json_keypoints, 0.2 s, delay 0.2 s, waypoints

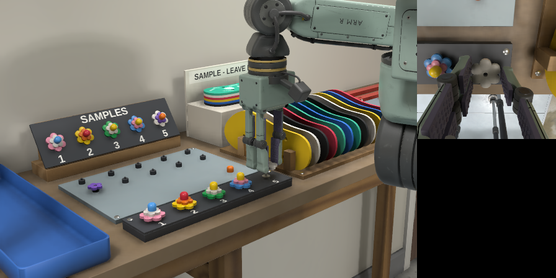R 555 -44 47, 0 0 -100, 3 -100 0, 33. Base. Camera -98 581 357, 76 -58 -29, -61 -79 -3
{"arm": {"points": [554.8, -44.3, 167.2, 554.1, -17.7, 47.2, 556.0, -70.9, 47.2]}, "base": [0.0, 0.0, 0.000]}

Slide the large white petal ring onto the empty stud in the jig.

{"arm": {"points": [554.4, -44.1, 150.3, 554.1, -21.2, 30.3, 555.4, -66.8, 30.3]}, "base": [-0.5, 0.0, 0.000]}
